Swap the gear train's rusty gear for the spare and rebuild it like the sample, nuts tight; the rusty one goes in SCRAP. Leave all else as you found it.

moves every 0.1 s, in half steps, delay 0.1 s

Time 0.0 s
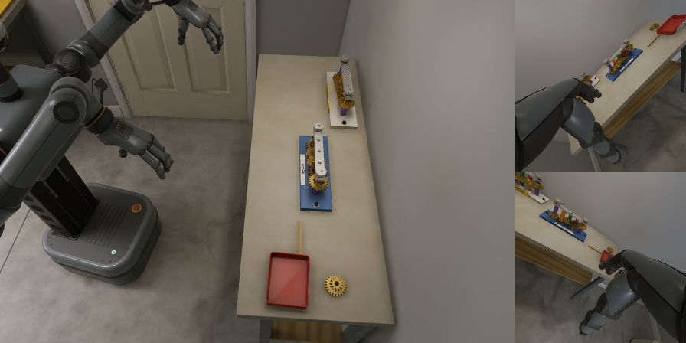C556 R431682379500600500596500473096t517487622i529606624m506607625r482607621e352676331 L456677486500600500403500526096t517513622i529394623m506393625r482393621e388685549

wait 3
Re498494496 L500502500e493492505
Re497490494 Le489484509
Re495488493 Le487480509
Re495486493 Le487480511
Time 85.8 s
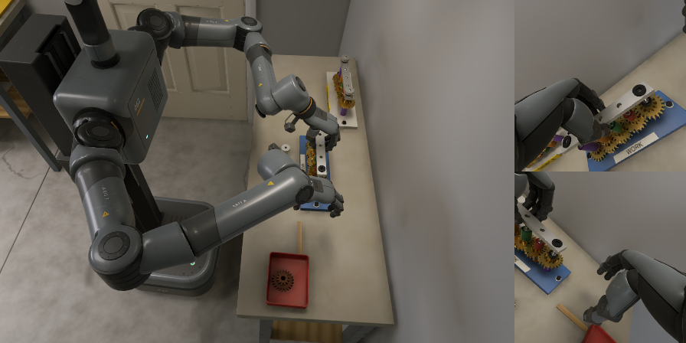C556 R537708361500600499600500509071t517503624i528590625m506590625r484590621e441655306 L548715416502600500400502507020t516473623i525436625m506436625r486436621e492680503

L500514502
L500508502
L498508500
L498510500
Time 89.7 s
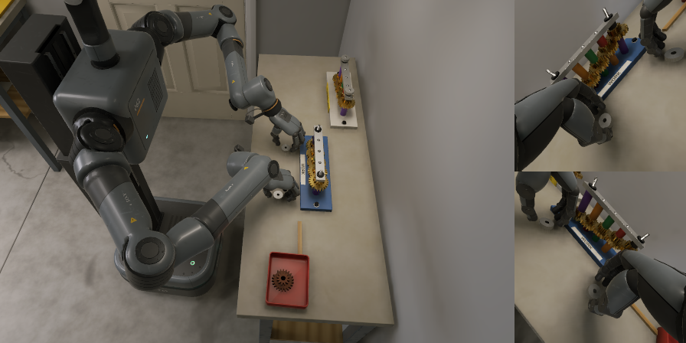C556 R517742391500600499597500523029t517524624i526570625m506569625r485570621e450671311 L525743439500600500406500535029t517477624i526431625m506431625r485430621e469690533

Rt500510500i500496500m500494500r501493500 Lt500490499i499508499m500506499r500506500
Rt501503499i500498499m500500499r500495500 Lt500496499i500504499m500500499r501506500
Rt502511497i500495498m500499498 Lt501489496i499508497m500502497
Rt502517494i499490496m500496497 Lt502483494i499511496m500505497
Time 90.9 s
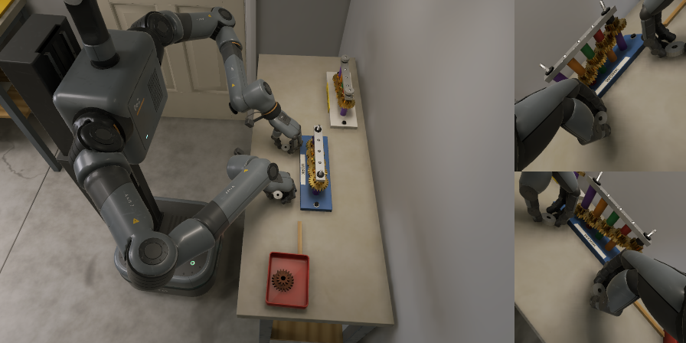C556 R516744391501600499597499524021t516527624i525565625m506565625r486558621e450671311 L525745439501600500406501535021t517473623i525436625m506435625r486442621e468690533

R510436501t502516496i499490497 L506438499
R520414502t502513497i499491497m500494498 L510414499e520452502
R530404503t502515496i499490497 L516404499
R538406503t502517495i499489497m500493498 L522404500
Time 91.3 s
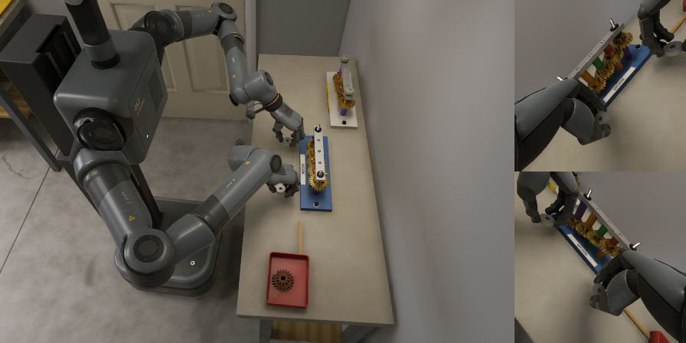C556 R520729391501600499597499524022t516527624i525565625m506565625r486558621e450664311 L527730439501600499406501535021t517473623i525436625m506435625r486442621e472682534

R546410504t503519494i499488496 L530408499
R552414505 L538412497
R566434506m500493497 L556432497502500502500
R582462505 L577460497
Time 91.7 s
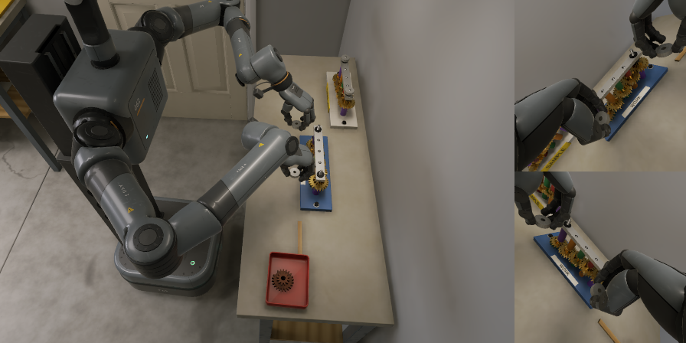C556 R530710392501600499597500524021t516527623i525565625m506565625r486558621e456659315 L534711439501600499406501535021t517473623i525436625m506435625r486442621e477674530

R582490505500500502500 L579488497
R562510503 L558510497
R534514503 L532514499
L508506499
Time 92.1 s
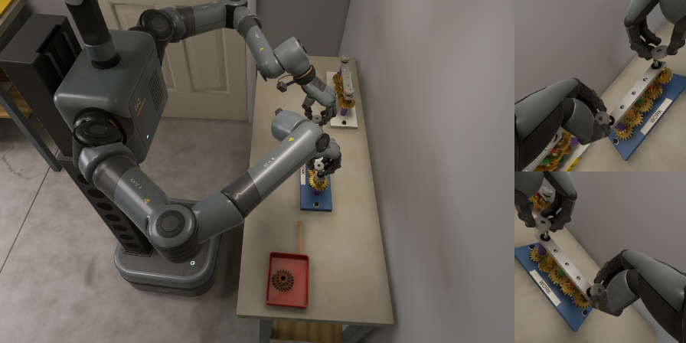C556 R546709393499600499597501524021t517527623i525564625m506565625r486558621e463661321 L549709438499600500406499535021t517473623i525436625m506435625r486442621e481675525

hold
R496500500
hold
hold
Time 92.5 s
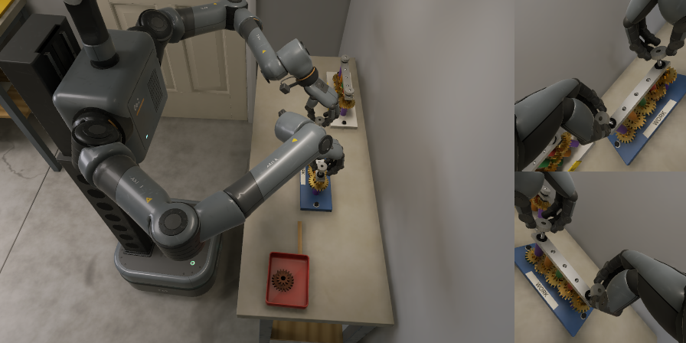C556 R546709393500600499597501524021t517527623i525564625m506565625r486558621e463661321 L549710438500600500406500535021t517473623i525436625m506435625r486442621e481675525

R500500500500500496500 L500500502498500498500
R494502497503502486500 L496502502495498488500
R490504497506502478500 L490506501492498477500
R492508499503500484500 L490510499495500484500e482508519
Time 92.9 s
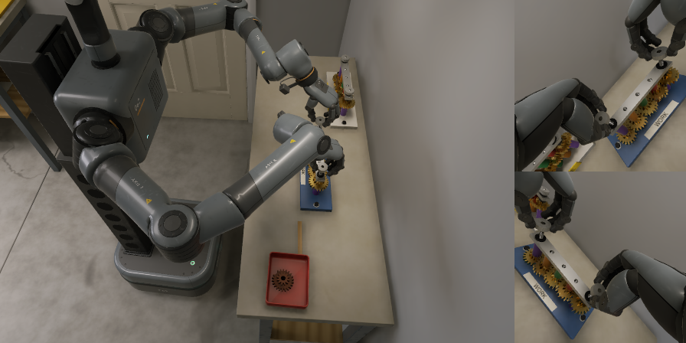C556 R546709393506600501597494523021t517527623i525564625m506565625r486558621e460662318 L549710438506600498406507534021t517473623i525436625m506435625r486442621e479677528

R496508500 L496510500
R502508500 L504506498
R506506501500500500500 L506508499
R508504503 L506506499
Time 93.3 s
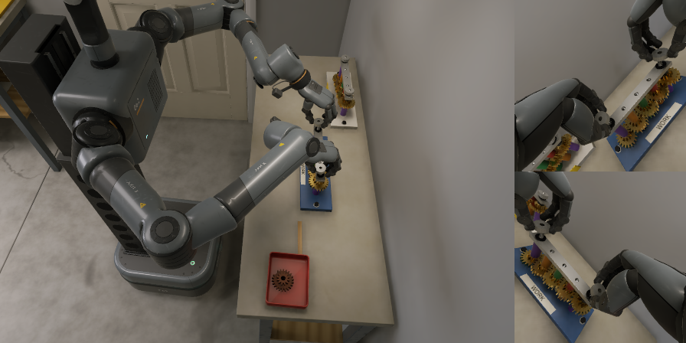C556 R545710393511599502597489523021t517527623i525564625m506565625r486558621e460662318 L549711438512599496407512534021t517473623i525436625m506435625r486442621e478677528

R508504503 L508506499500500502500
R508506501499500506500 L508508499501500506500
R506504501497500512500 L506504499505500512500
R504504500495500516500 L504506500505500514500
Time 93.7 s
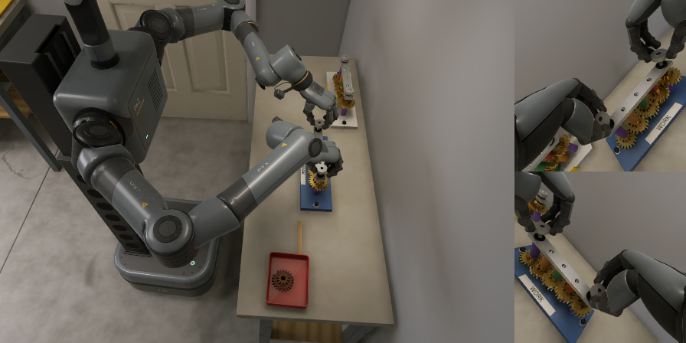C556 R546711393509600501597491523021t517526623i525564625m506565625r486558621e462663319 L549712438508600497406509534021t517474623i525436625m506436625r486442621e480677527

R504508500497500516500 L504508500505500514500
R502508500 L502508500
R500508500500500502500 L500508500
R498508500 L500508502
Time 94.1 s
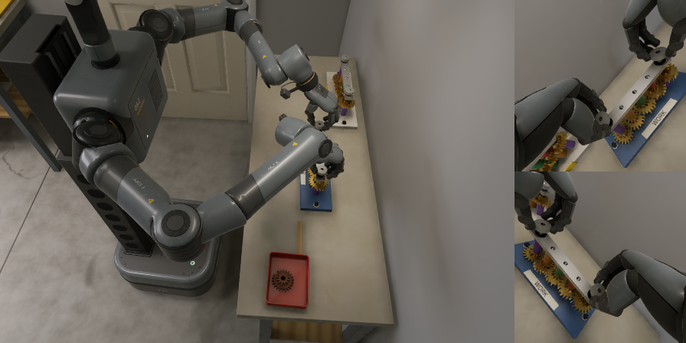C556 R546713393500600499597500523021t517527623i525564625m506565625r486558621e464663321 L549714438500600500406500534021t517474623i525436625m506436625r486442621e481677525

R500504500
L502504502
hold
hold
L502500500
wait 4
L500500500
hold
hold
Rt501514497i499492498m500495499 L502504500t501485497i499509498m500504499
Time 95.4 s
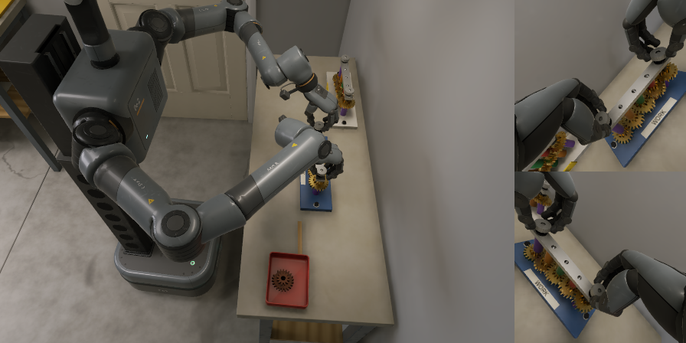C556 R546714393500600499597500523021t517527623i525564625m506565625r486558621e463663321 L549714437500600500406500534021t517474623i525436625m506436624r486442621e481677525

R502502500t500505499i500497499m500498499 L502506502t500495499i500503499m500501499
Rt500499500i500501500m500501500r500501500 Lt500501500i500499500m500499500r500499500
R504504500498500502500t500499500i500501500m500501500r500502500 L504506500t500501500i500499500m500499500r500498500
Rt500498500i500502500m500502500r500503500 Lt500502500i500498500m500498500r500497500
R506504501500500500500t500498500i500502500m500503500r500503500 L504504500t500502500i500498500m500497500r500497500
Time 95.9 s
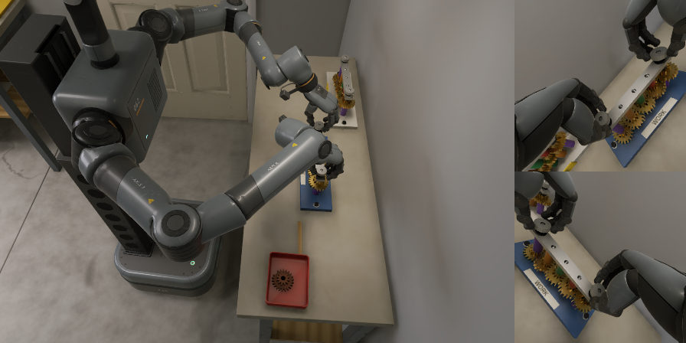C556 R546714393499600498597501523025t516524624i525566625m506566625r486559621e464663322 L550715438500600500406500534025t517477624i525435625m506435624r486441621e481677525

R506502501t500496500i501507500m500506500r499507500 L506502499t500504500i501493500m500493500r499493500
R506502501t501490500i501511500m500511500r499512500 Lt500510500i501488500m500488500r499489500
R508502501t501484499i501515500m500514500r498517500 L506500499t500516499i501485500m500485500r499484500
R512502505t501487500r499514500 L510500499t500512499r499487500
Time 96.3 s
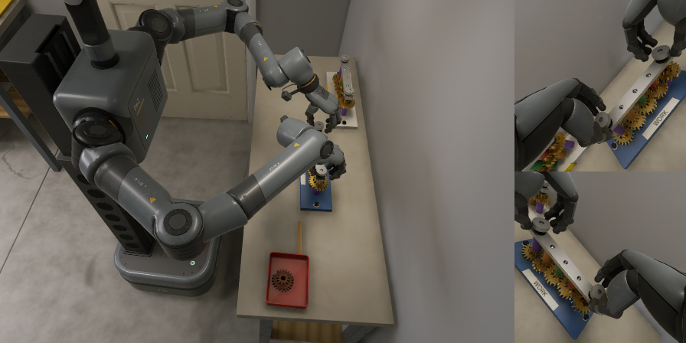C556 R548714393500600499597501523041t517517624i526574625m506574625r486568621e465664322 L551715437500600500406500534041t517484624i526425625m506426624r486432621e482677524

R522500520t500496500r499512500 L528500502t500504500r499487500
R535500533 L547500508t500498500
R540502528 L548500502
R539500513t500508500 L541500492t500493500
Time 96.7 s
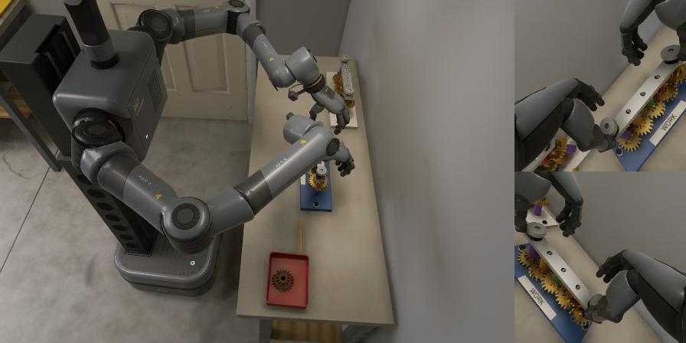C556 R553715398499600499597501523064t518502623i527583625m506583625r484582621e470665329 L557715438500600500406500534063t516497623i527417625m506417624r484417621e484677521

R537502491t498511500 L528500474t502490501
R531502473t497510500 L511500461t504490501
R512500457t496506500 L490500459t504493501
R492500457t496502500 L473498465500500500500t506497500
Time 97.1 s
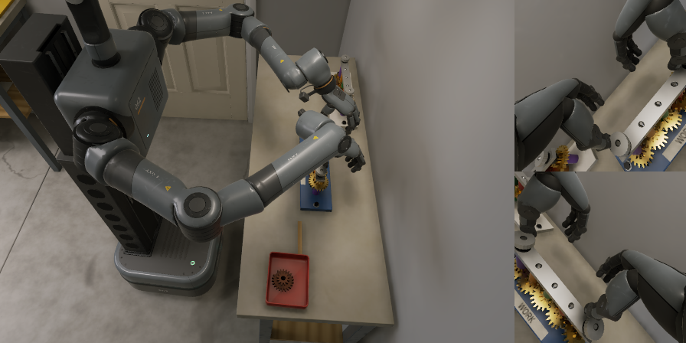C556 R560715397499600499597501523052t519515624i527583625m506583625r484583621e471665330 L563716435500600500406500534052t513486623i527417625m506417624r484417621e487678516

R473500469t496498500 L461500483
R463500487t497494500 L459502504t504507500
R463500509t499490500 L469502527t501511501
R469500527t501489500 L485502539t498513501
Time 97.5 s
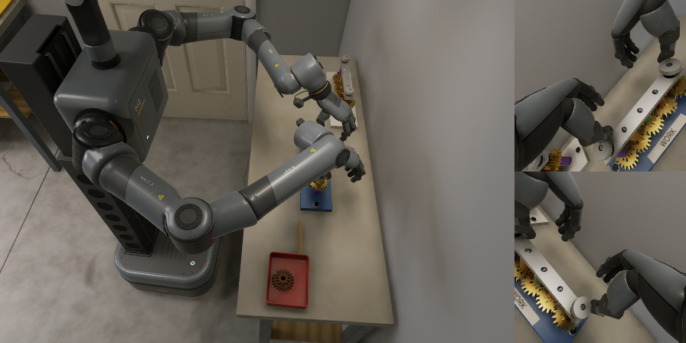C556 R555715390500600499597500523048t513518623i527583625m506583625r484583621e467664325 L556715431500600500406500535045t522479623i527417625m506417624r484417621e486679518

R484500541t504490501 L506502545t495514500e486486527
R502498548t507494501 L523502540t493509499e493488515
R523500540t509501501 L536502527500498500500t492503499
R536500523t509508501 L542502506t491494500
